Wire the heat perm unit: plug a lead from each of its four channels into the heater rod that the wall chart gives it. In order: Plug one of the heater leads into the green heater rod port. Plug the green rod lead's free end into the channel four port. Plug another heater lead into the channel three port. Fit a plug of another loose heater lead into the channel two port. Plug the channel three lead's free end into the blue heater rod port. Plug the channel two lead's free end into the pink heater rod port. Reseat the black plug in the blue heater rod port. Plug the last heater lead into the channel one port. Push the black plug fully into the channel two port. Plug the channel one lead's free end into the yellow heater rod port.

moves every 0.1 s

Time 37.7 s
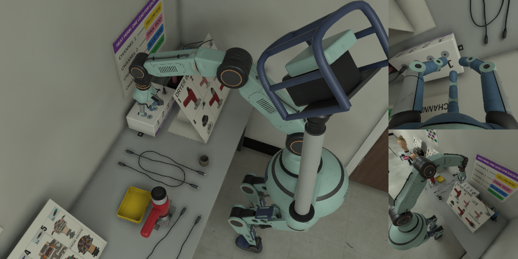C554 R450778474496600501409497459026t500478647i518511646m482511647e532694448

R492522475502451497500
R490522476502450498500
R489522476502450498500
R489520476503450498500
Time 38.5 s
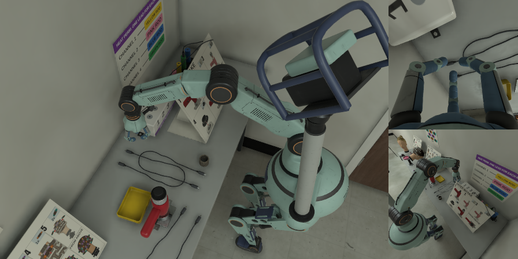C554 R441795455497600506526506404026t500478647i518511646m482511647e523704439

R488520479504452502500
R490519483504458503500
R492518487503466503500
R495516491502475503500
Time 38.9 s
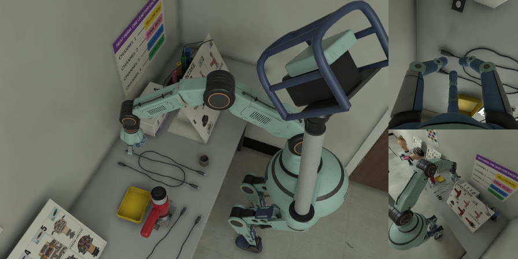C554 R435805447489599507583513446026t500478647i518511646m482511647e521707436

R497514495501482502500
R499509498500490501500
R500506499500495500500
R500503500
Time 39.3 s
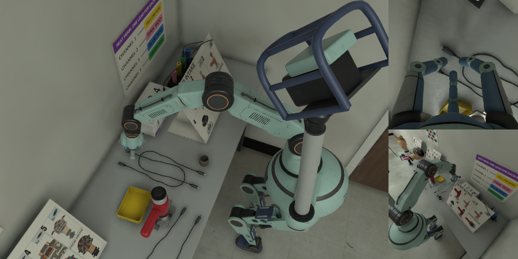C554 R435809445486599506591515461026t500478647i518511646m482511647e520708436

hold
hold
hold
R496507506
R492514511500501501500
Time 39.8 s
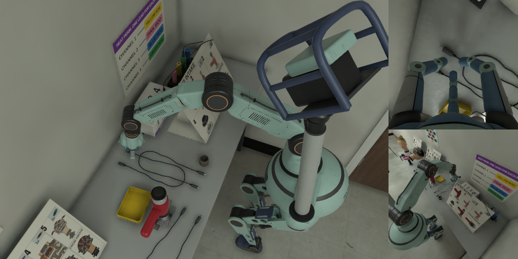C554 R434810446486599506591515462026t500478647i518511646m482511647e519709436

R492514508
R496509503
R499506500
R500505500
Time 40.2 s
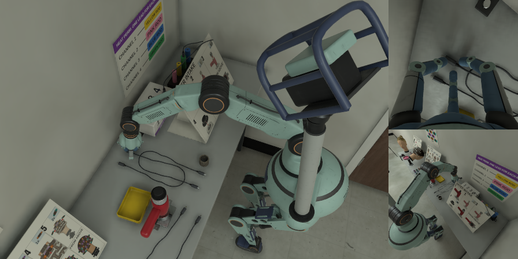C554 R432815448485599506591516462026t500479646i518511646m482511647e517713437

R500504500
R500504500
R500504500
R499504501t500499501
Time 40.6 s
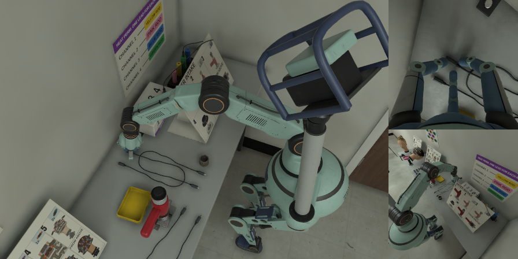C554 R431815448484599506591517462025t500480646i518511646m482511647e517713437

R498504501
R498504501t500497502
R498504501
R498504502t500495503
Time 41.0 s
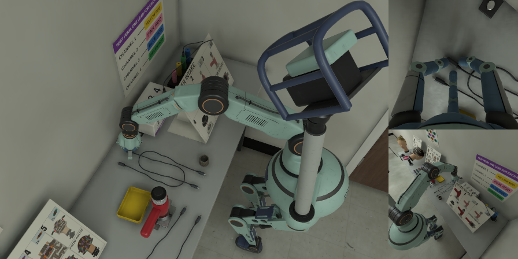C554 R430815449485599506591517462025t500481646i518511646m482511647e517714437

R498504501
Rt500495502
Rt500496502
Rt500496502
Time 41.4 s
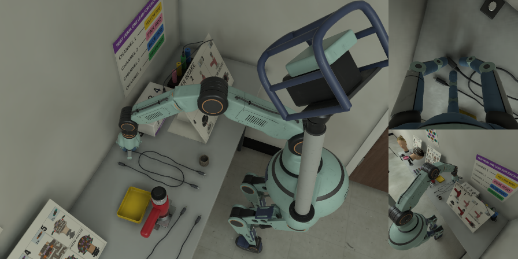C554 R430815449485599506591517462026t500479647i518511646m482511647e516715437

hold
Rt500499500i496498500m504497500
Rt500501500
Ri496498500m504497500
Ri496497500m505497500
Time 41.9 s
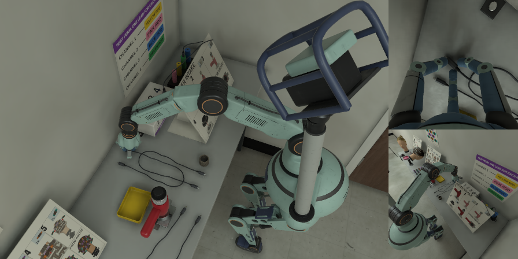C554 R430815449484599506591517462020t500479647i515509647m485508647e516715437

Ri496497500m505498500
Ri500499500m505498500
Rm505497500
Rm505497500
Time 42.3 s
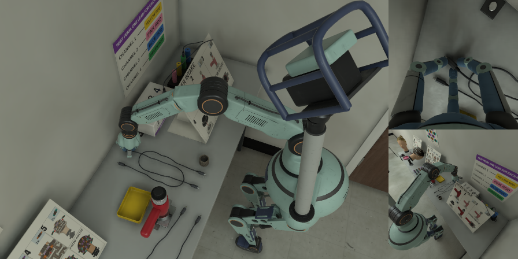C554 R430815449484599506591517462017t500479647i515508647m490506647e516715437

Rt500502500i496498499m502499499
Rt500505498i492496496m505497496
Rt500506498i490495496m506497495
R501501501i492495496m507496496
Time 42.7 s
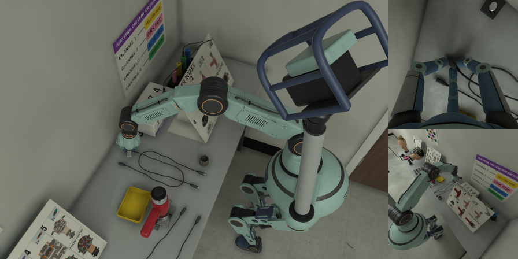C554 R430815449484599506591517462015t500480646i513508647m490505646e516715437

R500498501t500506498i492495496m508496496
R499494501t500507497i491494495m509496495
R498490501t500506498i492495496
R498486501t500503499i493497497m506499497
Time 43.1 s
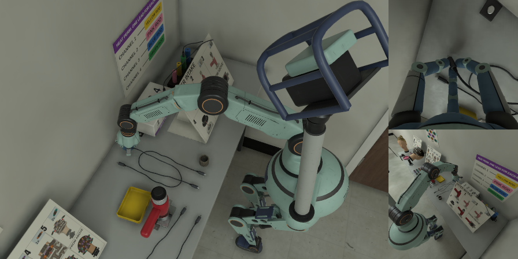C554 R429812450485599506591516462010t500483645i512506646m492504645e517715437

R498484501
R498486500
R499488500
R499492500i494496497
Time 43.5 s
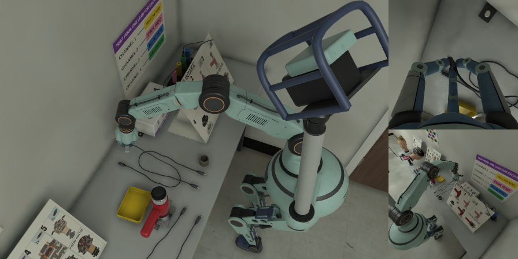C554 R429806450485599506591516462010t500483646i512507646m492504645e518712437

R500496500
R500499500
Rm505500498
hold
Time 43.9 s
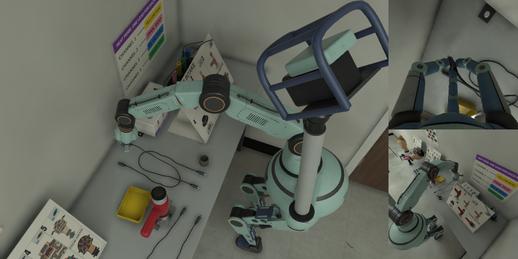C554 R429806450485599506591516462010t500483646i512506646m492504645e518712437

hold
R502490502499511498500t500507497i489494494m510497495
R504480505498523497500t500512494i482490489m516493490
R508476510497535497500t500514493i479488486m520491487
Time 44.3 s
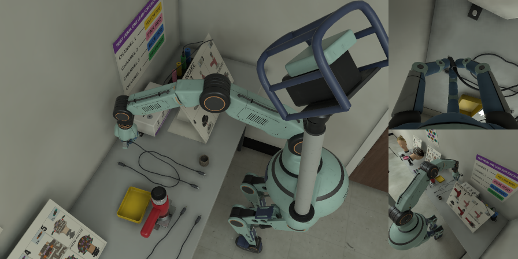C554 R430800451489599507580513441008t500484645i511506646m493504645e518712437

R512477514497545497500t500516492i477487484m521490485
R514479517496550497500t500516491i477487483
R514482517495551498500t500517491i476487483m521490485
R514483518495551499500t500517490i476486482m522490484
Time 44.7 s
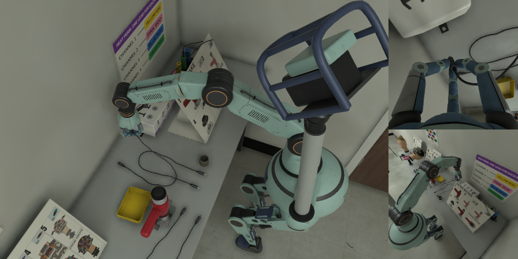C554 R436791458497600505519506402006t500485645i510506645m495503644e520708440

R514484518496551500500t500518490i475485481m523490483
R513486518496552500500t500518489m523489482
R513487518496551501500
R511488519497551502500
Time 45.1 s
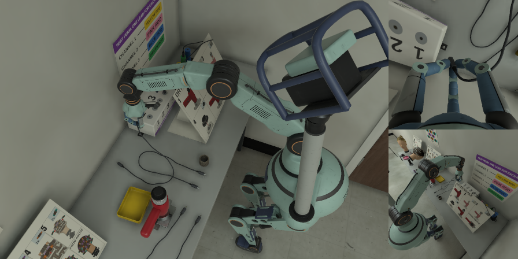C554 R442785466498600501445500417006t500485644i511506645m495503644e525703445

R510487519498551502500
R509488519498551502500
R508489520499551503500t500518490i474485481m523487481
R507489522500550504500
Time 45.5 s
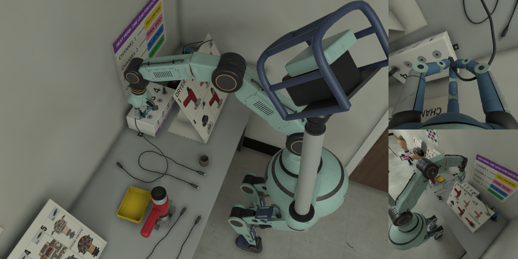C554 R446780475495600502402495479006t500485644i511506645m495503644e529698448

R508490523500550505500
R509490524501550506500
R510491524502550507500
R511492526505550508500
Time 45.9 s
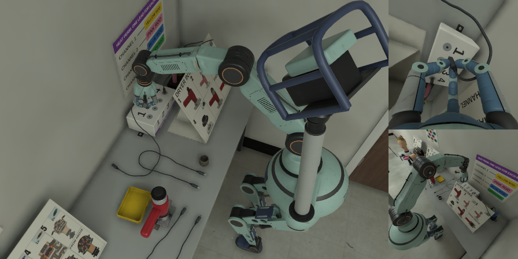C554 R450776485489599510415485551006t500485645i511506645m495503644e534693450

R513493526507548508500
R514495526509547508500
R514498525511545506500
R515503526513545504500
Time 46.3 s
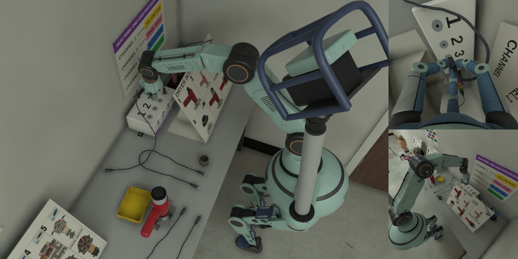C554 R457774497494595531468468589006t500485645i510506645m495503644e538689449

R514508525514543502500
R511515521513538501500
R508520517511531499500
R505521511507522499500
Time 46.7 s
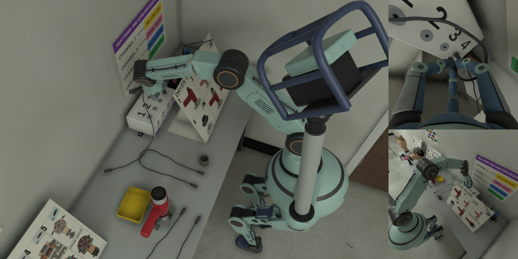C554 R462781506515588545516453587006t500485645i510506645m495503644e531697450

R502519505504513499500
R502514502502506499500
R501509500501503500500
R500504500
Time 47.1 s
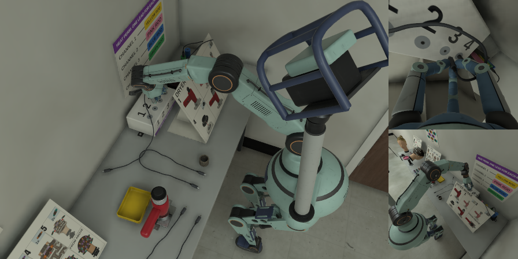C554 R463786507520587546524450583006t500485645i510506645m495503644e527703451

hold
hold
hold
R500502500497500501500
R501503501494500503500
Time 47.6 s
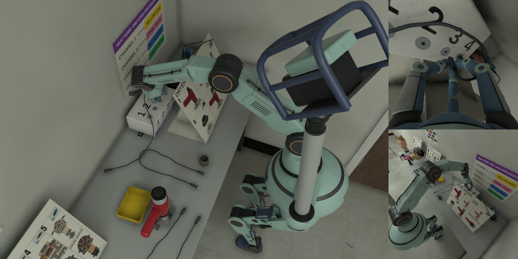C554 R463787507519587545524452584006t500485645i510506645m495503644e527703452

R502503502493500504500
R502503502493500504500
R501503501492501504500
R501503501493501504500
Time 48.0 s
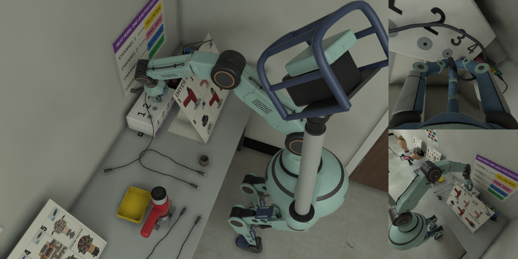C554 R463788508515592536526461588006t500485645i510506645m495503644e529701454

R501504501496500503500
R501505500
R500505500
R500505500
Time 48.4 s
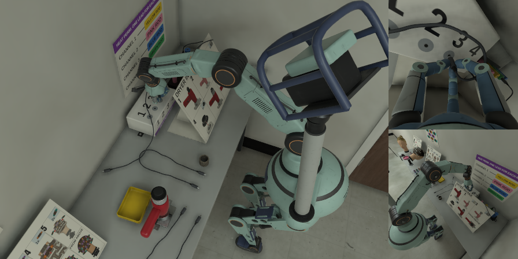C554 R463790508511594532528466590006t500485645i510506645m495503644e530701455

R500505500
R500505500
R500506501
R500508501
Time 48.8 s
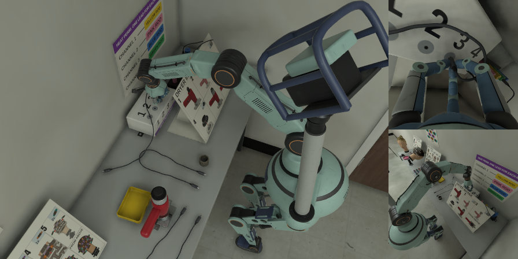C554 R463792508511594532528466590005t500485645i510506645m495502644e530701456

R501510501
R501512502
R499511502m519490485
R497509502i482485484m518492486
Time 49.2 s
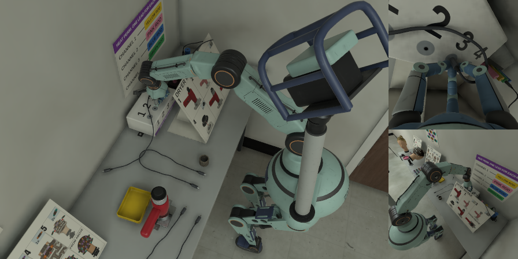C554 R464795508512594531528467590000t500488643i503507643m499498640e529702456

R497508502t500492504i504497504m492507506
R497508503
R497508503m492507506
Ri497494500
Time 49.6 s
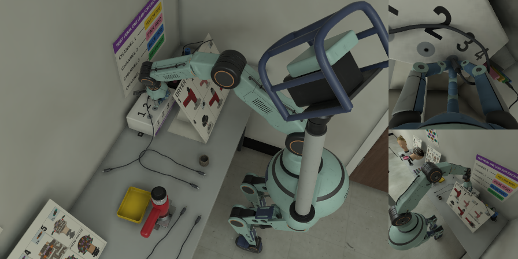C554 R464795508511594531528467590002t500489642i507508647m494502644e529702456

hold
Ri496494499
Ri495494499
Ri494494499
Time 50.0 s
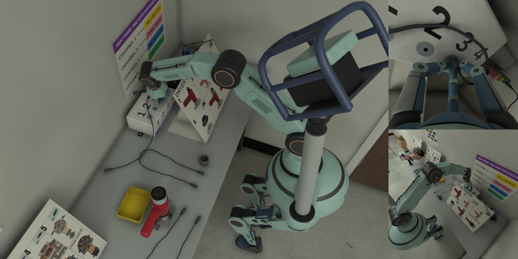C554 R464795508511594532528466590005t500487643i505506648m490505647e529702456

R498509502t500502500i488490491m511494493
R499511502t500513494i475483478m524486482
R500512501t500522487i466477464m534481470
R500512502t500521487i467477464m531485472
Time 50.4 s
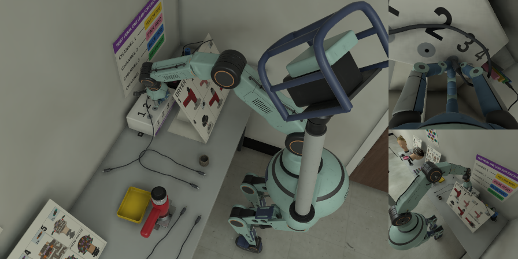C554 R464796507511594532528466590000t500490642i501507646m495499643e529702456

R501512503t500518489i470477468m528488475
Rt500515492i474479474m524490481
R500512503t500514493i477477476m524490482
Ri477477475m525490481
Rt500515492i476476473m525489480
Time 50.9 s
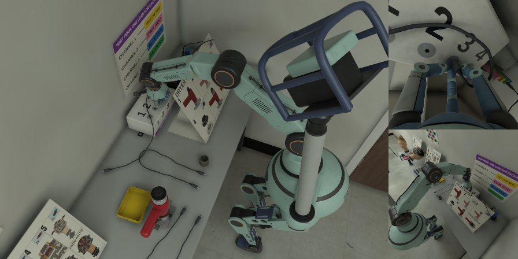C554 R464796507511594532528467590000t500491641i498509645m496499642e529702456

Ri475476472m526489479
R499513503t500516491i474475471m527488478
R498514503t500517491i474475470m528488477
R498516503t500518490i473475469m528488476
R498517504i473474468m529487475
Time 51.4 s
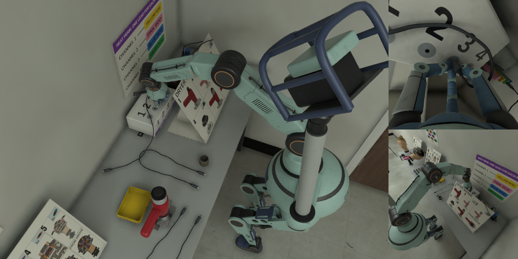C554 R464796507511594532528467590000t500491641i497509645m496499642e529703456

R498517504
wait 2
R498513504t500515492i474479472m526489479
R499509504t500503499i491489488m510498493
R500504502t500488505i513503500m489510503
R501500500t500482506i524507502m482514505
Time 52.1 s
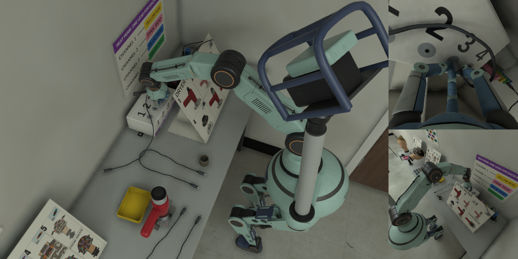C554 R464796507511594531528467590002t500491640i498512643m494500642e529702456

R501497500t500483506i527507503
R501496501t500482506i526503502m488508503
R500496501t500484506i520501501
R500496501t500485505i514499500
